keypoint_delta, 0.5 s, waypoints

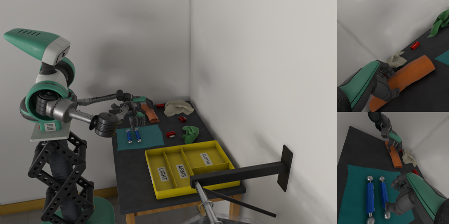R -222 988 1682, -1 100 0, 41 0 91, 45, tips 15 17 124, 21 77 125, 4 77 125, -12 77 121, -27 80 109. L -173 1025 1982, 40 91 12, -88 42 -24, 41, tips 15 -23 124, 21 -80 125, 4 -79 126, -13 -73 122, -27 -66 109. Base. Camera 1069, -1 47 88, 100 3 0

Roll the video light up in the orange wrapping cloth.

R501500501497501495501501504t500500500i500500500m500500500r500500500l500500500 L501508501500498499488507496t500492500i501500500m500501500r500500500l500510500 B500500500
